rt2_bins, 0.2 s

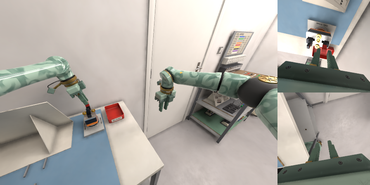R 582 -219 125, 0 0 -100, 36 -93 0, 27. L 641 229 183, 8 -23 -97, 94 34 0, 22. Base. Head -8 31. Camera 175 -12 499, 85 -12 -52, -14 -99 0

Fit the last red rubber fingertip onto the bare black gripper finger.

0 128 128 128 128 128 128 192 122 126 144 130 128 128 203 128 128 128 128 128
